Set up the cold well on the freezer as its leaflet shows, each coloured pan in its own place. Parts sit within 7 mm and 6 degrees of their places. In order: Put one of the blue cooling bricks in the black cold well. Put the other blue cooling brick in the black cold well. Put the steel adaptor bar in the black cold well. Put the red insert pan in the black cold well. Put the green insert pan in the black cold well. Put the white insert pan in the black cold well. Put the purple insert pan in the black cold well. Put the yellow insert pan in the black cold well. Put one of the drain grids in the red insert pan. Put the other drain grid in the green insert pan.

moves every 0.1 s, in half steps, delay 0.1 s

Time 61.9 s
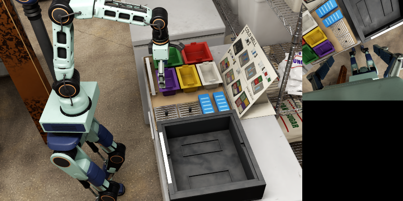C546 R493745521499600500491500400138e406659524

hold
R500502500
Re502490500
Re504478500
Re506470502
Re508470501
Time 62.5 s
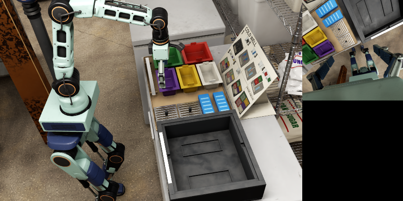C546 R493745521499600500491500400138e407656524

R500500500e506474502
Re504480500
hold
hold
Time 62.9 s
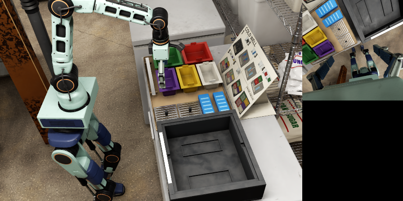C546 R493745521499600500491500400138e408651525

hold
hold
R500498500 B501500502
B506501512
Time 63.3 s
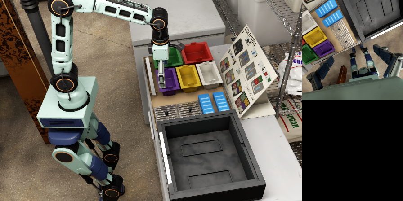C546 R493745521499600500491500400138e408651525

B514502529
B522503546
B526504556
B526504555
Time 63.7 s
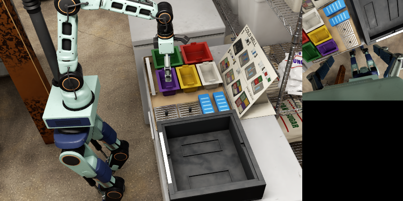C546 R499745533499600500501500400138e413651527

B522503545
B513501528
hold
hold
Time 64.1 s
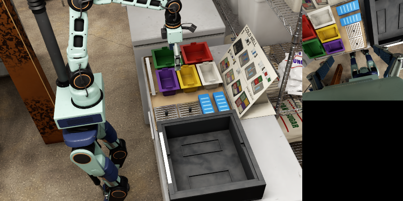C546 R506745548499600500512500401138e422651532

hold
hold
hold
hold
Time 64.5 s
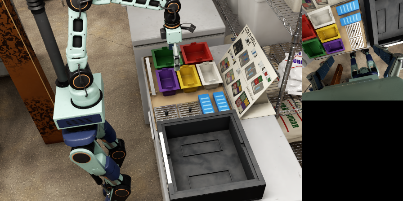C546 R505745547499600500512500401138e422651532

R504506500500494500500
R512514499500486500500
R524524498500474500500
R532536500500462500460
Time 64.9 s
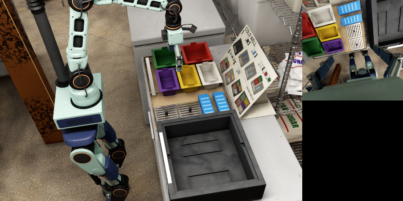C546 R507747547499600500520500402138e423651533

R542548499500452500460
R550554496500444498460
R554558496500440498460
R554560496500438498460
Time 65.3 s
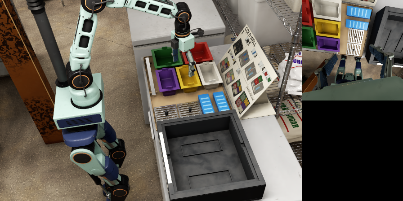C546 R516758546499600500555501417110e434654535

R552560498500438498462
R554560496500436498500
R554558496500438498500
R554560498500436498500
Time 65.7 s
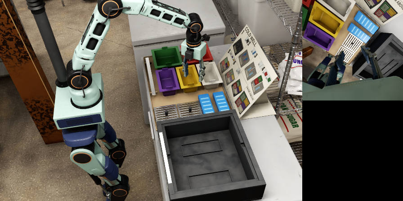C546 R526769546499600500584501446065e448661535

R554566498500436498500
R552574496500440498500
R544586497500448498500
R536594499500458498500
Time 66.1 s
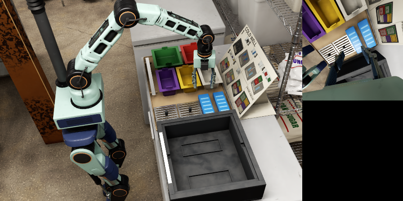C546 R539787545499600500600501495065e462672533

R522584498500474498500
R510562499500490498500
R502536500
R500518500500500498500
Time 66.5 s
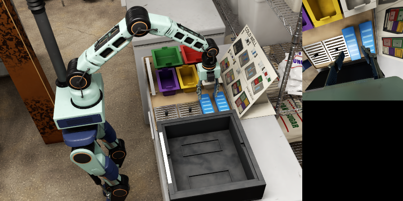C546 R543803545499600500599501512065e472682532

R500508500
hold
R500500500
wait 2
R500510500
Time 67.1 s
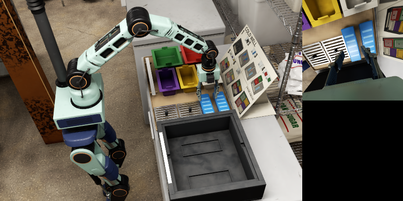C546 R543805545500600500599500512065e473683532

R500524502
R500546502
R500560502
R500560502
